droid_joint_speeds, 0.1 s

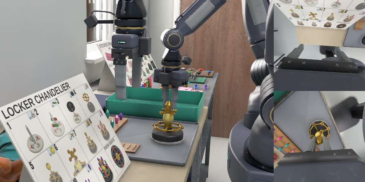R joints -28 24 -21 117 -16 45 135, 387 -168 132, 0 0 -100, -91 42 1, 23. L joints -1 7 0 99 -21 76 7, 400 280 281, 0 0 -100, 0 -100 0, 110. Torso joints 513. Base. Camera 167 1071 461, 26 -94 -22, -96 -27 2

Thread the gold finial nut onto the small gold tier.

[-0.06, 0.02, -0.03, 0.00, -0.03, 0.00, 0.13, 0.66, 0.00, 0.00, 0.00, 0.00, 0.00, 0.00, 0.00, 0.00, 0.000, 0.000, 0.000, 0.00]
